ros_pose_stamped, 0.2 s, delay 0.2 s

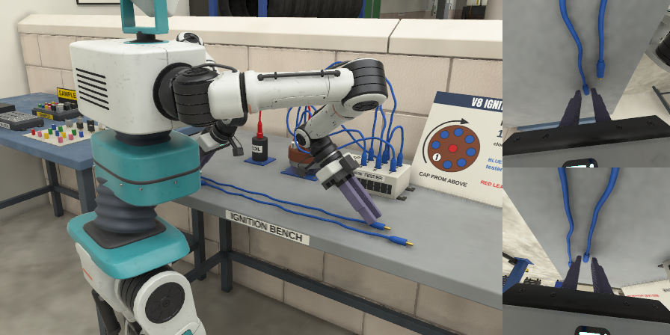R 451 -376 29, 18 -68 -71, 97 26 0, 25. L 298 196 30, -16 62 -76, -97 -25 0, 25. Base. Camera -406 -948 521, 60 73 -34, 77 -64 -1
right_pose: {position: {x: 0.4513, y: -0.3764, z: 0.0287}, orientation: {x: 0.562, y: 0.733, z: -0.234, w: 0.302}}
right_gripper: {position: 0.0247}
left_pose: {position: {x: 0.2983, y: 0.1958, z: 0.0299}, orientation: {x: -0.743, y: 0.574, z: 0.272, w: 0.210}}
left_gripper: {position: 0.0247}
base: {forward: 0.0000, left: 0.0000, turn_left: 0.000}

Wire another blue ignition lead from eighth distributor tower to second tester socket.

right_pose: {position: {x: 0.4536, y: -0.3861, z: 0.0165}, orientation: {x: 0.562, y: 0.734, z: -0.233, w: 0.303}}
left_pose: {position: {x: 0.2959, y: 0.2050, z: 0.0172}, orientation: {x: -0.743, y: 0.574, z: 0.271, w: 0.210}}
base: {forward: 0.0001, left: 0.0000, turn_left: 0.000}
